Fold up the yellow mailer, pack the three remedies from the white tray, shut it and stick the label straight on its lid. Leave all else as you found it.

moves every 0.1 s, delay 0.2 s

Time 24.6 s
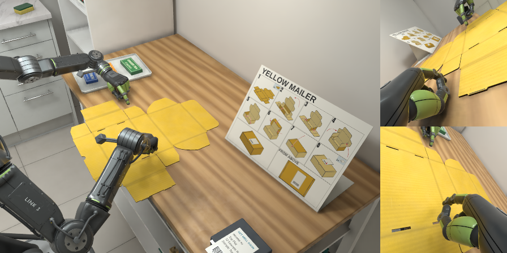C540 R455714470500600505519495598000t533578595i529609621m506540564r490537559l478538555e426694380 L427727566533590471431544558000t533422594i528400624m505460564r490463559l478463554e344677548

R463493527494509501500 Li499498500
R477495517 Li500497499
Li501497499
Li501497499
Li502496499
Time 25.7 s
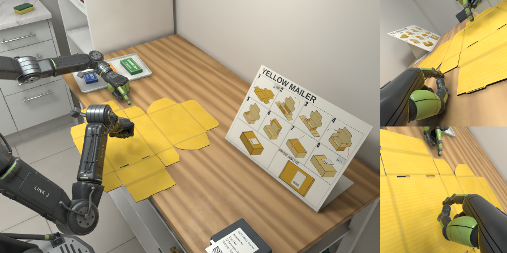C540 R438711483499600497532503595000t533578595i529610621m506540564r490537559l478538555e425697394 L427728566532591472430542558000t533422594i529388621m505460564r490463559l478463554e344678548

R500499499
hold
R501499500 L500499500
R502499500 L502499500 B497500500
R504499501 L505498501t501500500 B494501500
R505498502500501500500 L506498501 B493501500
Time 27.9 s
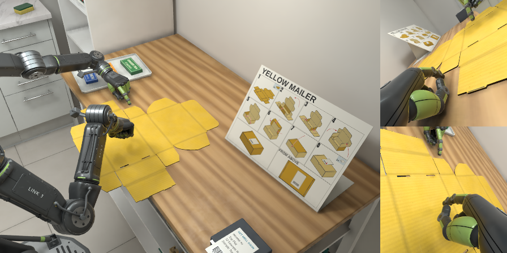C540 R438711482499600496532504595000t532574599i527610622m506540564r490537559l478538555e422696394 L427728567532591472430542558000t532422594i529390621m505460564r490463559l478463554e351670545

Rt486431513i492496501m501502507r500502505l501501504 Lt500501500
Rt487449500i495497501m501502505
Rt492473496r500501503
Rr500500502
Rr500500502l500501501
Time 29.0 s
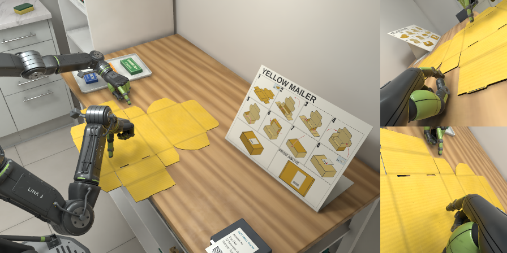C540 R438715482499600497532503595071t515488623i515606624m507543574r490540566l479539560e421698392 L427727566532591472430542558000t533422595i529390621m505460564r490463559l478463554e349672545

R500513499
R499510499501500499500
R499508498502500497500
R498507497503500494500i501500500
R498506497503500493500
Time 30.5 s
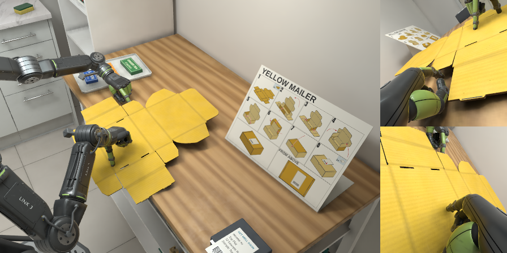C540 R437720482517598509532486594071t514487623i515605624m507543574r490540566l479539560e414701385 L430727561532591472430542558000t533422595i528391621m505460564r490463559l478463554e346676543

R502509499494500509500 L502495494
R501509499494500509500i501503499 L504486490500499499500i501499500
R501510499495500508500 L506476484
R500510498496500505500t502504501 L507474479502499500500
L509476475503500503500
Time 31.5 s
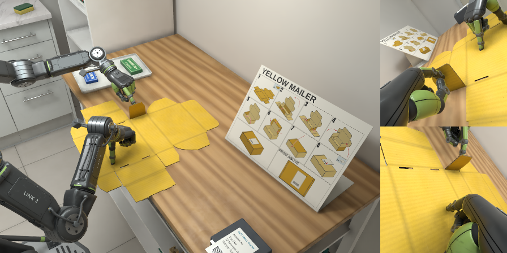C540 R438721483501600500532500595073t515486622i515605624m507543574r490540566l479539560e419699390 L438714543524595480426531560000t533422595i529391622m505460564r490463559l478463554e342679544

Rt501505502 L510512484505500506500
L506513489504500506500
R499510498498500501500t501505502 L505508493504502505500i500499500
L504492497505507504500
L505476498505513504500i499500500
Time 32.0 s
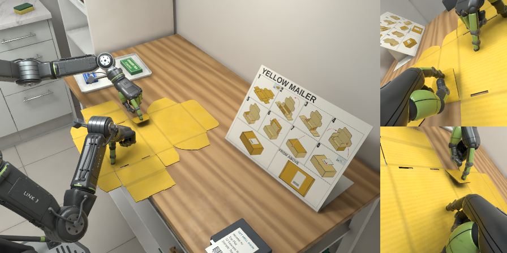C540 R438720483500600500532500595072t516487623i516606624m507543574r490540566l479539560e419699390 L443719535512599490424515563000t533422595i529389621m505460564r490463559l478463554e349677541

L506469499506515502500i499500500
Rt501505502 L506469498507514500500i499501500
L505470498508514500500i500501500
L506473498508513500500
Rt500505502i500501500 L504484499505508500500
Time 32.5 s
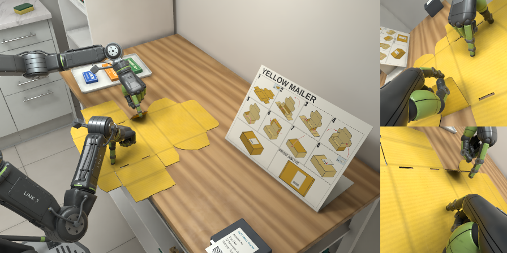C540 R438720483500600500532500595072t516487623i516606624m507543574r490540566l479539560e419699390 L445707534507600499440505580000t533422595i528389621m505460564r490463559l478463554e359666541

hold
hold
L499499500
hold
hold
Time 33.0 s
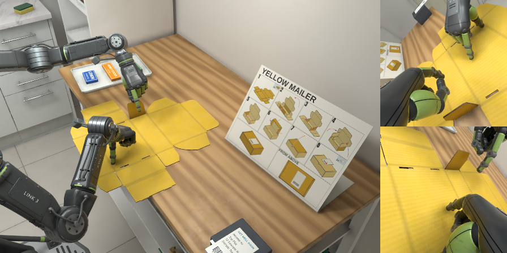C540 R438720483500600500532500595072t515487623i515606623m507543574r490540566l479539560e419699390 L447701534507600505448500585000t533422595i529390621m505460564r490463559l478463554e362662540

Lt499508509i499501501m500501505r500500501
Rt500506502 Lt496530525i496502502m500499526r500503514l501503506
Lt490567531i494503503m499470554r499490546l501501530
Ri501500500 Lt487576520i494504502m499447553r497455561l498476551
Lt487554506m499438533r498430546l492437543
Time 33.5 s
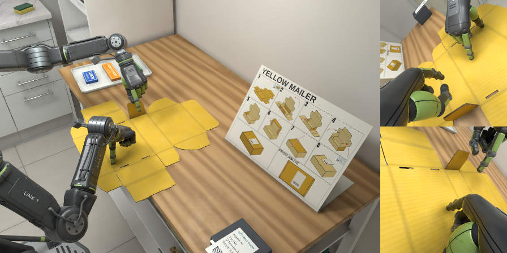C540 R438720483500600500532500595072t515488623i515606623m507543574r490540566l479539560e419699390 L446701534507600505448500585010t530450619i525391623m505459592r490466577l479467564e361663540

Lt490532496m499458509r499441517l493434518
Lt495515496m500480500l498460498
Ri500499501 Lm500493499r500489498l500488495
Lm500497500l500494497
hold
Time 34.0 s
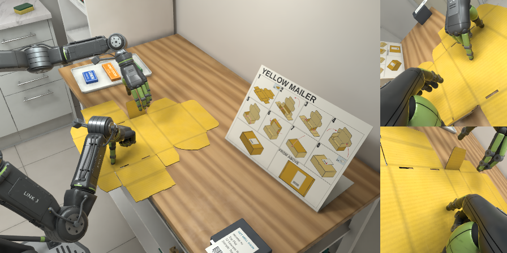C540 R438720483500600500532500595072t515488623i515606623m507543574r490540566l479539560e419699390 L447701534507600505448500585096t516511623i521394624m504395625r488396622l473403606e361663540

Ri501499500 Ll499494497
hold
hold
Rt500507502 Ll500499499
hold
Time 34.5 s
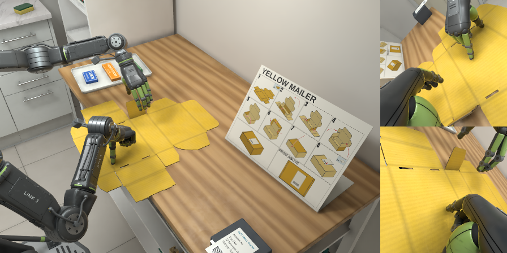C540 R438720483500600500532500595072t515487623i515604624m507543574r490540566l479539560e419699390 L447701534507600505448500585096t516512623i521394624m504393625r488393622l472396603e361663540

Ri501501500
hold
Rt500508502
Ri501500500
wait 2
L500499500
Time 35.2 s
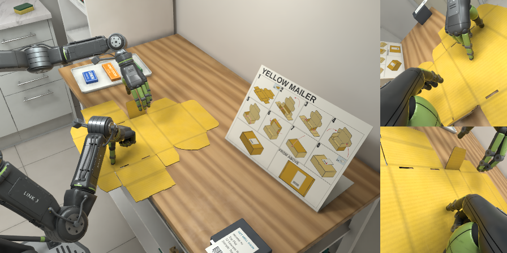C540 R438721483500600500532500595072t515487623i515606624m507543574r490540566l479539560e419699390 L447701534507600505448500585096t515512623i521394624m504393625r488393622l473399604e361663540

hold
Lt500494501i500504501m500504500r500504500l500504502
L500504501499500499500t500489502i500510502m500505500r500505500l500505503
Rt500508503 L499509501i500509501m500505500l500505503
L499512502498500499500t499492501i500506500m500505500r500504500l500504502
L499513502498500498500t499495500i500504500m500505500r500504500l500504502
L499513502498500498500t500496500i500505500m500505500r500504500l500505502
Rt500508502 L499512502498500499500t500496500i500506500m500505500r500504500l500505501
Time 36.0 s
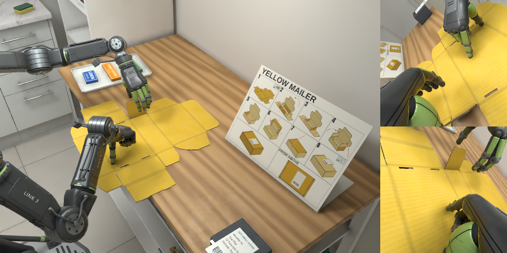C540 R438720483500600500532500595072t515487623i515606624m507543574r490540566l479539560e419699390 L447705534509600502448503585083t515501625i521405625m504400625r488399622l473406608e361665540

L499508501t500496500i500505500m500505500r500504500l500505501
Lt500496500i500505500m500505500r500504500l500504500
L500499500t500496500i500505500m500505500r500504500l500505500
Lt500496500i500505500m500505500r500504500
Rt500509502 Lt500496500i500505500m500505500r500505500l500504500
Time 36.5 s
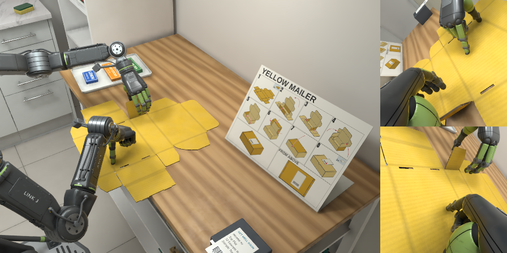C540 R438720483500600500532500595072t515487623i515606624m507543574r490540566l479539560e419699390 L446710535510599500448505585069t515495625i521413625m504408625r488405622l473415609e360667539

Lt500496500i500505500m500505500r500505500l500504500
Lt500496500i500505500m500505500r500505500l500504500
Lt500496500i500505500m500505500r500505500l500504500
Lt500496500i500505500m500505500r499505500l500504500
Rt500508502 Lt500496500i500505500m500505500r499505500l500504500
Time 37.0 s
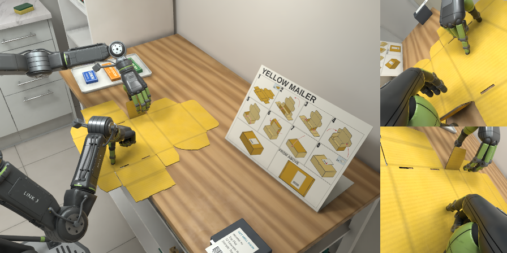C540 R438721483500600500532500595072t515487623i515606624m507543574r490540566l479539560e419699390 L446710535510599500448505585056t515489625i521421625m504416625r488413622l473421609e360666539

Rt500506501 Lt500496500i500505500m500505500r500505500l500504500
Lt500496500i500505500m500505500r500505500l500504500
Rt500506501 Lt500496500i500505500m500505500r500505500l500504500
Rt500505501 Lt500496500i500505500m500505500r500505500l500505500
Lt500496500i500505500m500505500r500505500l500505500
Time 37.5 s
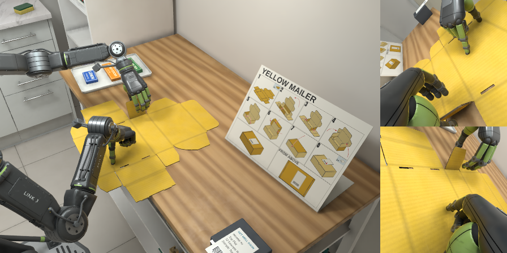C540 R438721483500600500532500595072t515488623i515606623m507543574r490540566l479539560e419699390 L446710535510599500448505585042t515483625i521428625m504423625r487420622l473428609e360666539

Ri501499501 Lt500495500i500505500m500505500r500505500l500505500
Lt500495500i500505500m500505500r500505500l500505500
Ri501498501 Lt500495500i500505500m500505500r500505500l500505500
Lt500495500i500505500m500505500r500505500l500505500
Lt500495500i500505500m500505500r500505500l500505500
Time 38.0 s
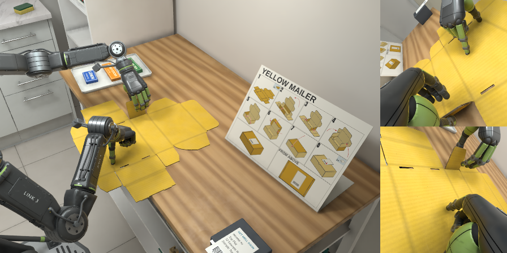C540 R438720483500600500532500595072t515488623i515607623m507543574r490540566l479539560e419699390 L446710535510599500448505585028t515477625i521436625m504431625r487428622l472435609e360666539

Ri501497501 Lt500494500i500505500m500505500r500505500l500506500
Lt500494500i500505500m500505500r500505500l500506500
Lt500494500i500506500m500505500r500505500l500506500
Lt500494500i500506500m500505500r500505500
Ri501496502 Lt500494500i500505500m500505500r500506500
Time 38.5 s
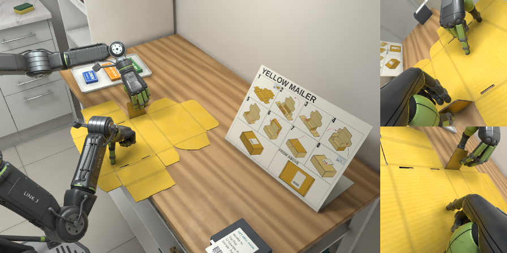C540 R438720483500600500532500595072t515488623i515607623m507543574r490540566l479539560e419699390 L446710535510599500448505585013t515469625i521443626m504439625r487436622l472444609e360666539

Lt500494500m500505500r500506500
Lt500494500m500505500r500506500
Ri500496501 Lt500499499m500505500r500506500
Lt500492497i499507498m500501499r500509500l500504500
Lt501485494i499511496m500501498
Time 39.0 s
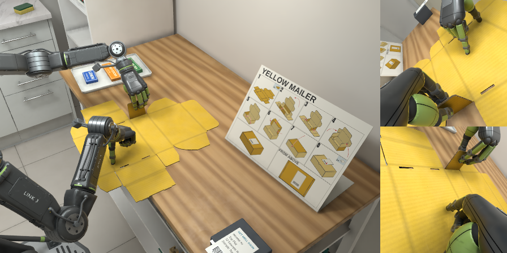C540 R438720483500600500532500595072t515488623i515606624m507543574r490540566l479539560e419699390 L446709535510599500448505585001t515463625i521447626m504446626r487445622l472447609e360666539

Lt502478491i499513494m500502497
Li499512495m500503498r501505498
Li498512495r501506497
hold
Lt502479492
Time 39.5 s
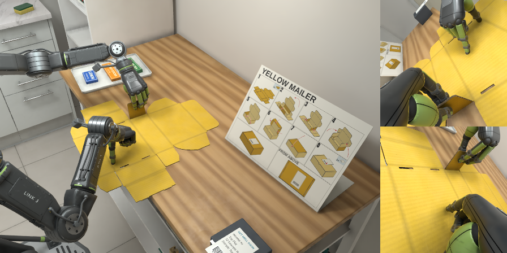C540 R438720483500600500532500595071t515488623i515605624m507543574r490540566l479539560e419699390 L446710535510599500448505585000t515462624i521449626m504448624r486450623l472451609e360666539

Ri501498501
hold
Ri501498501 L501500500
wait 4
R499512498 L497496495503499498500
R499514497 L492493490506499496500
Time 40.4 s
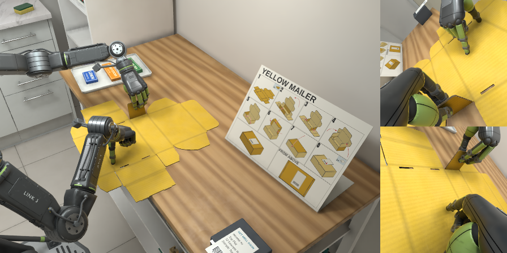C540 R438720483500600500532500595071t515488623i515606624m507543574r490540566l479539560e419699390 L446710535510599500448505585000t515462624i521450626m504448624r486450623l472451609e361666539

R498516496 L488493487507500495500m500501500r502507497
R498518496 L485495486506500495500
L485497485505499495500
L485499485505498496500e477508510
L485502484506496496500
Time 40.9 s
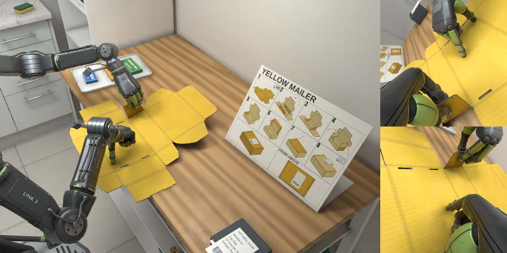C540 R438721483501600501532499595072t514488623i516606624m507543574r490540566l479539560e418699389 L441707529520597513447500585000t513463624i521450626m504448624r486450622l472451609e350672544

L485505484506494496500t507478491
Ri499496501 L486508484505493496500
L486511485504492496500
L487513486503491495500t509479492
Rt502504501 L488516487502491493500
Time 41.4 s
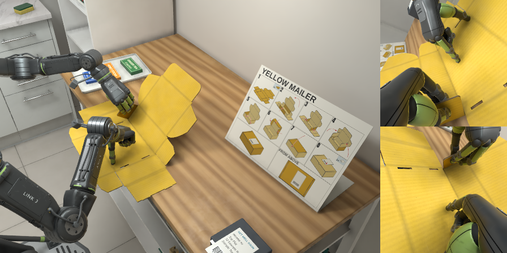C540 R438720483500600500532500595072t514488622i516606624m507543574r490540566l479539560e419699390 L435708523527593526438496578000t511462624i521449626m504448624r487450623l472451609e339677547

L489518488501492492500
Rt503504501 L490519490500494492500m500502499l501501499
L494514495499497495500
Rt504504501
hold
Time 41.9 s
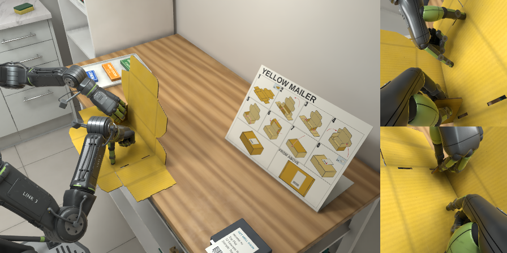C540 R438721483501600500532500595072t513488622i515606623m507543574r490540566l479539560e419699390 L430714518537587533429503570000t514462624i521448626m504449624r487452622l472451609e328685545

Ri499495502 Li499514494l499500500
Rt505504501
hold
Lt506479492l501500500
Rt505504501
hold
Rt506504501i499495502
hold
hold
hold
Rt506504501
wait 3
Rt506504500
Rt507504500 L500506499499498502500t506482494i498512495m500501500
L501508499500496504500t506484495i498511496m501500500
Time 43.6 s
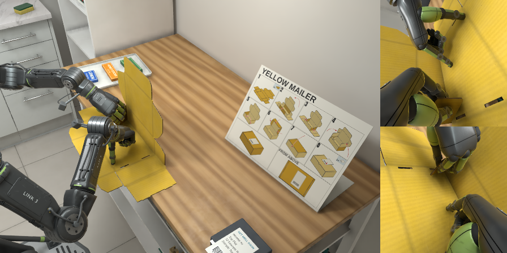C540 R438721483501600500531500595072t514487622i515605624m507543574r490540566l479539560e419699390 L430714518537587533429504570000t515462624i521448626m504449624r487452622l473451609e328685545

Rt506504501 L502509499500495505500t506485495i499511496m500499500
L502510500500494505500t505487496m500500499r501504498
Rt502505501 L502511501500493506500i500510496
Rt505505501 L501513501500493506500t503487496
Rt503505501 L501514501500494506500t502487496m500500501
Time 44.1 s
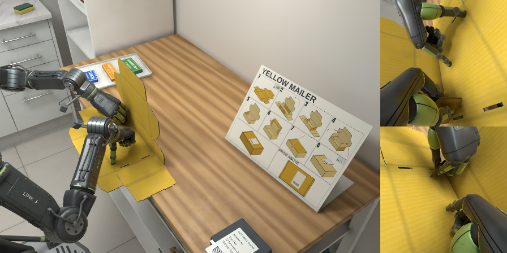C540 R438721483501600501531499595072t514487621i515605624m507543574r490540566l479539560e419699390 L431715518530588536424500564000t517462625i521449626m504448623r487453622l473451609e331686543

Rt506505502 L501515502500494507500r501502499
Rt504505502 L501514502500494506500
Rt506505502i500497501 L500514502501493506500i500506498
Rt505504502 L500515502501493506500t502486495
Rt503505501 L501515502501494506500
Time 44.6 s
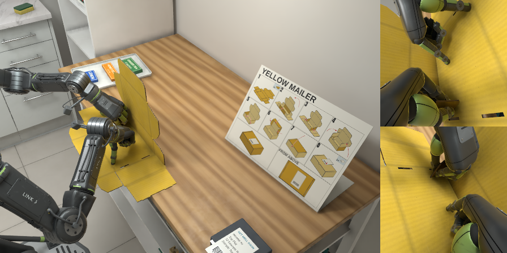C540 R438721483501600501531499595072t513487621i515605624m507543574r490540566l479539560e418699390 L431718517519590539417493556000t517464625i521451625m504448624r488453621l473451609e336687540

Rt505504502 L500515502500495506500
Lt500484495r500501500
Rt504504501
Rt505504501
hold
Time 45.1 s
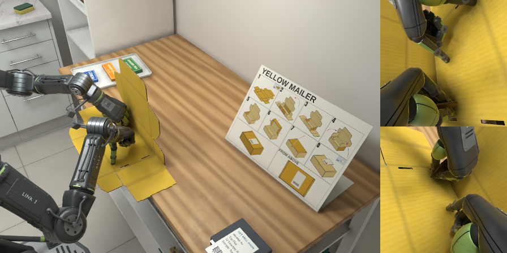C540 R438721483501600501532499595072t513487621i515605624m507543574r490540566l479539560e419699390 L432719517512590541413489549000t515465625i521452625m504448624r487452622l474452608e339687538

Rt506504502i501497501
Rt505504501
R500511495t503504501 L499516503
R499501493t504504501 L498518503
R500490491t503503501i500496501 L498519503
R502481490t504501501i500496501 L497521503
R505479488503502503500t499497501i500502499
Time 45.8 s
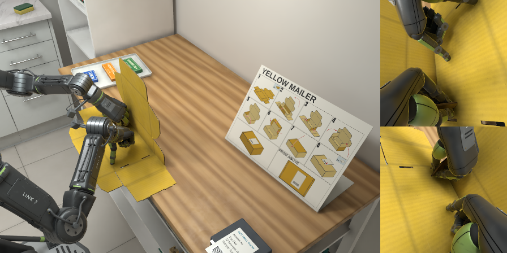C540 R437719480500600499532501595066t517491622i516601625m507543574r490540566l479539560e419699389 L432719517512591541413490549000t515466625i521453624m504448624r487453622l474452608e339688538

R509484485508505507500t499496500i499506498 L497521504
R513490481511508510500t500497500i499508498
R515494479512508511500t499499500
R516495478512508511500
R516495478512508511500
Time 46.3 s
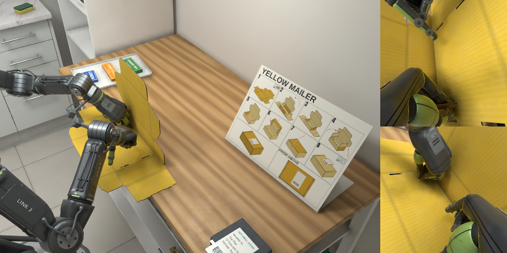C540 R441711471488598514542492591070t517488623i515604624m507543574r490540566l479539560e418698377 L432719517512591541413490549000t515466626i521454624m504448624r488453622l475452608e339688538

R516495479512508511500 L496521504
R516496480512508511500
R516495480513509511500
R516495481513509511500
R521497484511507510500
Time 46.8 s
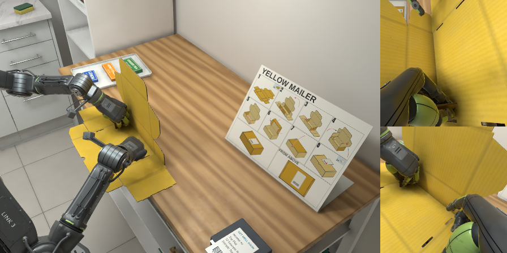C540 R449707460473588540558482580071t516488623i515606623m507543574r490540566l479539560e410697363 L432719517512590541413490549000t515466626i521454624m504448624r488453622l475452608e339688538

R530499488510506509500
R539503493509506508500
R545506499509505507500e510503519
R536513507506504505500e510505524
R516522516503502503500
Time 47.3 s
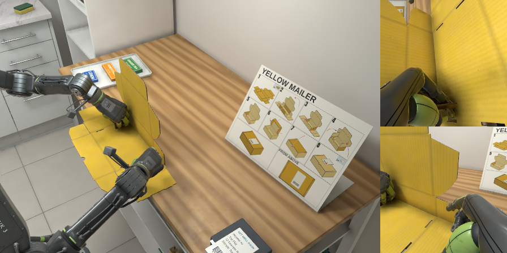C540 R465707454465573559569477568071t516488623i515606623m507543574r490540566l479539560e410698364 L432719517512590541413490549000t515466626i521454624m504448624r488453622l475452608e339688538

R494522515
R478512503 L496521504
R468504496
R464501498
R466500506i501499501
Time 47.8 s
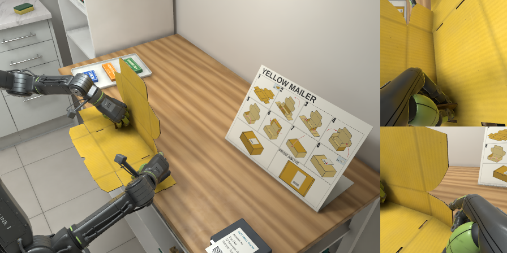C540 R461714457465570562571477566072t516488623i515607623m507543574r490540566l479539560e404701365 L432719517512590541413490549000t515467626i521454624m504448624r488453622l475452608e339688538

R469500516i501498501
R474501525i502497501
R481501532
R491500534i501499500
R500500534
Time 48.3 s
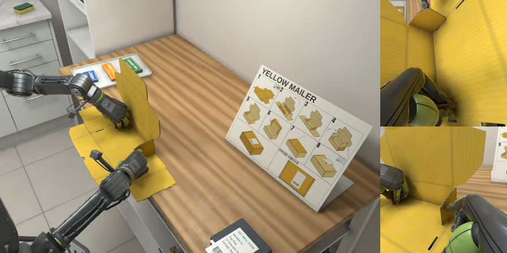C540 R446714465465570562571477566070t515488623i515602625m507543574r490540566l479539560e396705366 L432719517512590541413490549000t515467626i521454624m504448624r488453622l475452608e339688538

R506501529i501505499
R510501523i501507498
R505493511i500507498
R494479494i500505498
R488473481499499497500e496497482
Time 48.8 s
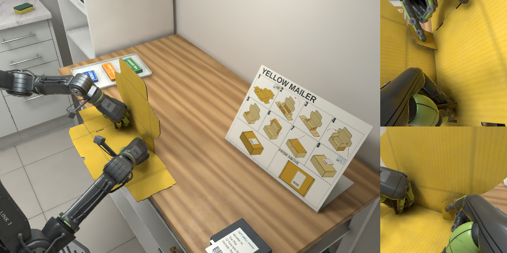C540 R447713478464570562571478566071t515488623i516605624m507543574r490540566l479539560e401706376 L432719517512591541413490549000t515467626i521454624m504448624r488453622l475452608e339688538

R489478475497496493500i500503499
R493485473496494489500i499502499
R496491470495492486500i499500500
R497493470495492485500
R498493470495492485500
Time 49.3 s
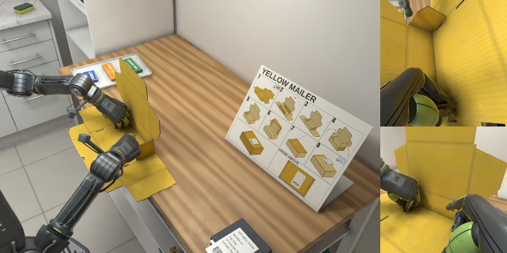C540 R442703464472578555562470573072t515488623i515607623m507543574r490540566l479539560e400702363 L432719517512590541413490549000t515467626i521454624m504448624r488453622l475452608e339688538

R499495478496493489500
R500498491497496495500
R501500500499499499500
hold
hold
